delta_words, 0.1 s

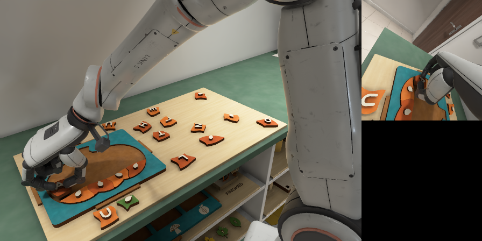R -309 467 490, -9 99 14, -96 -5 -28, 5, tips 25 48 155, 25 84 157, 9 64 89, -14 60 80, -31 59 72. Base. Camera 1313, -1 50 86, 100 3 0

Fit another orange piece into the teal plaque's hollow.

R left 1 down 6 away 1 ccw 1 close 5t500506498i501494497m500500500r500500500l501500500 B500500500
